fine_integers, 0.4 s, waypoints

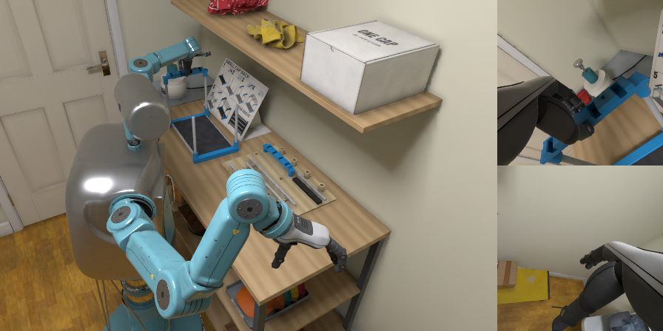R 439 -514 512, 9 -1 -100, 98 -17 9, 96, tips 15 -12 123, 21 106 124, 4 106 125. L 225 851 287, -5 14 -99, 35 -92 -14, 19, tips 15 -29 124, 22 -62 125, 4 -63 125. Base. Camera 234 -960 1122, 14 77 -62, 99 -15 4
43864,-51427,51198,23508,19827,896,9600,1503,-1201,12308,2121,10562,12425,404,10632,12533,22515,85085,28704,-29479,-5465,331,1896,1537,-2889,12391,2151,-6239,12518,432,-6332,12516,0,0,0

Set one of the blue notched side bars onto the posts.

43849,-51450,51194,23510,19826,899,9600,1500,-1198,12309,2123,10560,12426,403,10630,12534,22477,85078,27975,-29481,-5455,325,427,1694,-4718,11811,2072,-5088,12124,450,-5803,12311,7,5,0
